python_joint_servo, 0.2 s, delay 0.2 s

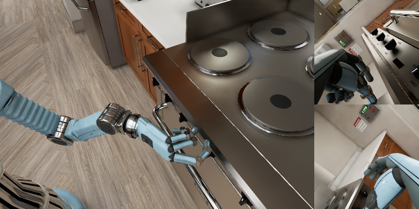R joints 26 34 0 132 26 -52 108, 594 -123 1014, 37 93 -4, 93 -37 -5, 108, tips 16 23 126, 25 155 127, 7 155 127, -11 156 122, -28 156 103. L joints 27 18 11 113 -163 40 92, 684 285 931, 71 70 0, -70 71 0, 34, tips 16 -64 127, 26 -114 127, 7 -115 127, -9 -63 72, -20 -61 63. Torso joints 267. Camera 720 -62 1431, -26 63 -73, 94 32 -6
right.servo_j([0.446, 0.597, 0.007, 2.312, 0.455, -0.909, 1.881])
right.gripper.move(0.108)
right.move_thumb(0.016, 0.023, 0.126)
right.move_index(0.025, 0.155, 0.127)
right.move_middle(0.007, 0.155, 0.127)
right.move_ring(-0.011, 0.156, 0.122)
right.move_little(-0.028, 0.156, 0.103)
left.servo_j([0.467, 0.311, 0.193, 1.975, -2.848, 0.694, 1.597])
left.gripper.move(0.034)
left.move_thumb(0.016, -0.064, 0.127)
left.move_index(0.026, -0.114, 0.127)
left.move_middle(0.007, -0.115, 0.127)
left.move_ring(-0.009, -0.063, 0.072)
left.move_little(-0.020, -0.061, 0.063)
torso.move(0.267)

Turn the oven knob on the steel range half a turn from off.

right.servo_j([0.459, 0.492, 0.078, 2.344, 0.488, -0.975, 1.762])
left.servo_j([0.519, 0.133, 0.343, 2.010, -2.746, 0.765, 1.316])
left.move_thumb(0.016, -0.064, 0.126)
left.move_middle(0.006, -0.114, 0.127)
torso.move(0.236)
